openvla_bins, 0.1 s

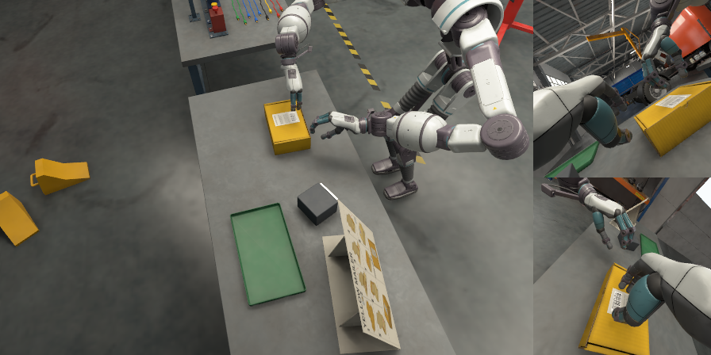R 130 -340 1715, 7 59 80, 6 80 -59, 47, tips 21 25 153, 30 91 155, 6 92 154. L 223 -191 1610, -66 40 63, 74 43 51, 44, tips 21 -26 154, 34 -90 155, 9 -90 154. Base. Camera 2149, -8 -58 -81

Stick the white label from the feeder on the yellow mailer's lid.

127 109 132 127 132 135 128 128 128 128 128 128 128 128 128 128 128 131 121 127 134 129 129 128 129 128 128 127 128 128 128 128 128 128 128
